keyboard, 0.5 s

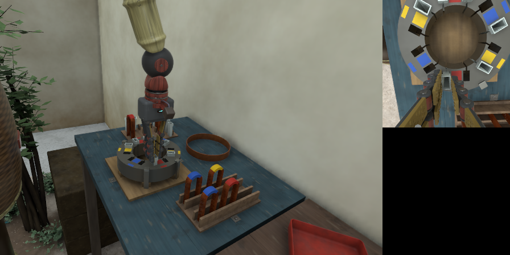R -76 390 624, 0 100 0, 83 0 56, 15. Base. Camera 509, 4 42 91, 99 -10 0

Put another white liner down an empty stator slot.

> f14 w1 z15
